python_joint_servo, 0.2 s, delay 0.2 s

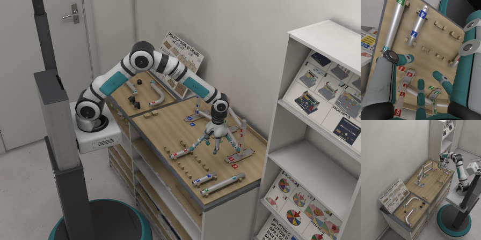R joints 26 38 91 -3 55 -95, 567 -262 159, -8 -1 -100, 33 94 -4, 59, tips 0 -38 146, 113 -37 129, 22 30 147, -22 30 147, -111 -36 131. Torso joints 675. Base. Camera -228 -1590 1488, 34 72 -60, 91 -42 1
arm.servo_j([0.457, 0.664, 1.592, -0.059, 0.952, -1.650])
arm.gripper.move(0.059)
arm.move_thumb(0.000, -0.038, 0.146)
arm.move_index(0.113, -0.037, 0.129)
arm.move_middle(0.022, 0.030, 0.147)
arm.move_ring(-0.022, 0.030, 0.147)
arm.move_little(-0.111, -0.036, 0.131)
torso.move(0.675)
base.move(0.000, 0.000, 0.000)

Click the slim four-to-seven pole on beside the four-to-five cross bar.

arm.servo_j([0.547, 0.768, 1.577, -0.113, 0.919, -2.112])
arm.move_thumb(0.000, -0.037, 0.146)
arm.move_index(0.113, -0.036, 0.129)
arm.move_ring(-0.021, 0.030, 0.147)
arm.move_little(-0.113, -0.036, 0.129)
